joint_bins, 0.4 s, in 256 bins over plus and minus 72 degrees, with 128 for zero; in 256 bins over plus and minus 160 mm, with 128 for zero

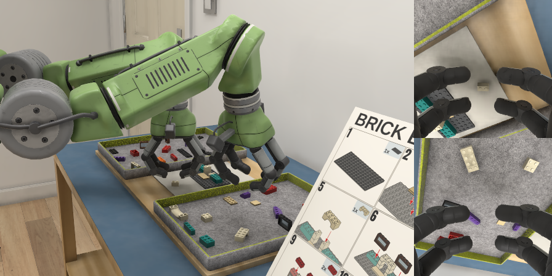R joints 9 -24 88 50 54 -128 -76, 524 -229 101, 22 11 -97, -42 91 1, 24, tips 18 -20 131, 18 20 130, -18 20 130, -18 -20 131. L joints -31 -12 80 36 47 -132 50, 462 -27 49, 1 1 -100, -88 48 0, 24, tips 19 20 131, 18 -20 131, -18 -20 131, -18 20 131. Torso joints 664. Base. Camera 113 -865 425, 43 85 -31, 89 -45 1

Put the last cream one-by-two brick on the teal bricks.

128 128 128 128 128 128 128 49 128 128 128 128 128 128 128 128 128 128 128 128 130 128 121 130 125 135 120 49 128 128 128 128 128 128 128 128 128 128 128 128 128 128 128 128
